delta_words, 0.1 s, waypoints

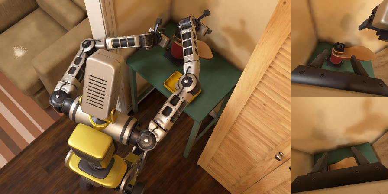R 289 1320 1064, 50 71 50, 71 0 -71, 73. L 113 1348 1040, 57 57 60, 73 0 -69, 73. Base. Camera 2399, -1 89 45, 100 1 0

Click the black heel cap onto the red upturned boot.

R right 0 tipaway 0 L left 4 up 3 near 4 tipaway 0 B500500500
